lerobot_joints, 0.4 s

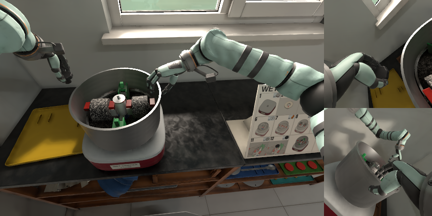R joints 82 53 -60 90 150 -65 -38, 504 -27 253, -5 37 -93, -11 92 38, 27, tips 13 19 104, 18 59 105, 3 59 105. L joints 76 71 -43 107 98 -108 93, 560 271 290, 0 0 -100, -98 -18 0, 36, tips 13 -15 104, 18 -64 105, 3 -65 105. Torso joints 223. Base. Camera 157 -6 563, 66 -7 -75, -8 -100 1
{"right_j1.pos": 81.7, "right_j2.pos": 52.9, "right_j3.pos": -60.0, "right_j4.pos": 89.7, "right_j5.pos": 150.1, "right_j6.pos": -65.4, "right_j7.pos": -38.5, "right_grip.pos": 33, "right_thumb_x.pos": 12.9, "right_thumb_y.pos": 19.5, "right_thumb_z.pos": 104.3, "right_index_x.pos": 17.9, "right_index_y.pos": 58.6, "right_index_z.pos": 105.3, "right_middle_x.pos": 3.3, "right_middle_y.pos": 59.5, "right_middle_z.pos": 105.0, "left_j1.pos": 75.7, "left_j2.pos": 71.4, "left_j3.pos": -43.1, "left_j4.pos": 106.9, "left_j5.pos": 98.2, "left_j6.pos": -107.7, "left_j7.pos": 92.9, "left_grip.pos": 45, "left_thumb_x.pos": 12.8, "left_thumb_y.pos": -15.4, "left_thumb_z.pos": 104.4, "left_index_x.pos": 18.1, "left_index_y.pos": -64.3, "left_index_z.pos": 105.5, "left_middle_x.pos": 3.2, "left_middle_y.pos": -64.6, "left_middle_z.pos": 104.9, "t1.pos": 222.8, "forward.pos": 0.0, "left.pos": 0.0, "turn_left.pos": 0.0}

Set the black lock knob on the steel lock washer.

{"right_j1.pos": 81.8, "right_j2.pos": 53.1, "right_j3.pos": -60.1, "right_j4.pos": 89.9, "right_j5.pos": 149.9, "right_j6.pos": -65.2, "right_j7.pos": -38.4, "right_grip.pos": 35, "right_thumb_x.pos": 12.7, "right_thumb_y.pos": 18.8, "right_thumb_z.pos": 104.4, "right_index_x.pos": 17.9, "right_index_y.pos": 59.1, "right_index_z.pos": 105.4, "right_middle_x.pos": 3.3, "right_middle_y.pos": 60.0, "right_middle_z.pos": 104.9, "left_j1.pos": 93.2, "left_j2.pos": 63.2, "left_j3.pos": -57.5, "left_j4.pos": 113.5, "left_j5.pos": 110.2, "left_j6.pos": -123.6, "left_j7.pos": 126.7, "left_grip.pos": 27, "left_thumb_x.pos": 13.7, "left_thumb_y.pos": -27.2, "left_thumb_z.pos": 102.4, "left_index_x.pos": 17.7, "left_index_y.pos": -55.9, "left_index_z.pos": 104.3, "left_middle_x.pos": 3.3, "left_middle_y.pos": -60.3, "left_middle_z.pos": 103.9, "t1.pos": 222.5, "forward.pos": 0.2, "left.pos": -0.1, "turn_left.pos": 0.0}
